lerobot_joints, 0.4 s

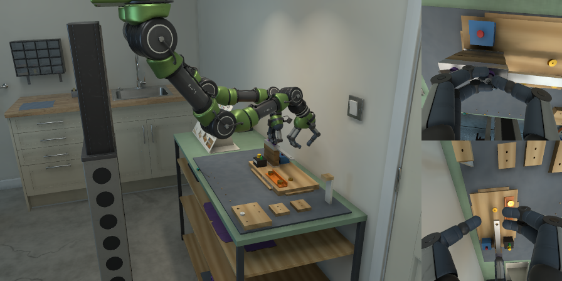R joints -16 31 73 -11 -65 -163, 700 -64 224, 0 0 -100, -100 0 0, 32, tips 0 -25 129, 12 24 130, -12 24 130. L joints 3 40 45 36 -88 84, 693 193 149, 0 7 -100, -2 -100 -7, 0, tips 0 8 127, 12 -13 132, -12 -3 127. Torso joints 804. Base. Camera -46 -1343 778, 24 91 -34, 96 -27 -3
{"right_j1.pos": -16.1, "right_j2.pos": 30.9, "right_j3.pos": 73.2, "right_j4.pos": -11.2, "right_j5.pos": -65.5, "right_j6.pos": -162.9, "right_grip.pos": 25, "right_thumb_x.pos": 0.0, "right_thumb_y.pos": -25.2, "right_thumb_z.pos": 129.4, "right_index_x.pos": 11.5, "right_index_y.pos": 24.1, "right_index_z.pos": 130.4, "right_middle_x.pos": -11.5, "right_middle_y.pos": 24.0, "right_middle_z.pos": 130.3, "left_j1.pos": 2.6, "left_j2.pos": 40.3, "left_j3.pos": 45.0, "left_j4.pos": 36.0, "left_j5.pos": -88.2, "left_j6.pos": 84.1, "left_grip.pos": 0, "left_thumb_x.pos": 0.0, "left_thumb_y.pos": 8.1, "left_thumb_z.pos": 126.6, "left_index_x.pos": 11.5, "left_index_y.pos": -12.6, "left_index_z.pos": 132.3, "left_middle_x.pos": -11.5, "left_middle_y.pos": -2.5, "left_middle_z.pos": 126.8, "t1.pos": 804.2, "forward.pos": 0.0, "left.pos": 0.0, "turn_left.pos": 0.0}

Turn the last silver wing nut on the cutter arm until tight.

{"right_j1.pos": -16.1, "right_j2.pos": 30.8, "right_j3.pos": 73.4, "right_j4.pos": -11.3, "right_j5.pos": -65.5, "right_j6.pos": -162.9, "right_grip.pos": 26, "right_thumb_x.pos": 0.0, "right_thumb_y.pos": -25.2, "right_thumb_z.pos": 129.3, "right_index_x.pos": 11.5, "right_index_y.pos": 24.3, "right_index_z.pos": 130.5, "right_middle_x.pos": -11.5, "right_middle_y.pos": 24.3, "right_middle_z.pos": 130.4, "left_j1.pos": 2.7, "left_j2.pos": 40.1, "left_j3.pos": 45.9, "left_j4.pos": 35.8, "left_j5.pos": -88.6, "left_j6.pos": 84.5, "left_grip.pos": 17, "left_thumb_x.pos": 0.0, "left_thumb_y.pos": 22.4, "left_thumb_z.pos": 129.0, "left_index_x.pos": 11.5, "left_index_y.pos": -20.9, "left_index_z.pos": 130.3, "left_middle_x.pos": -11.5, "left_middle_y.pos": -18.2, "left_middle_z.pos": 130.2, "t1.pos": 804.4, "forward.pos": -0.1, "left.pos": 0.0, "turn_left.pos": 0.0}
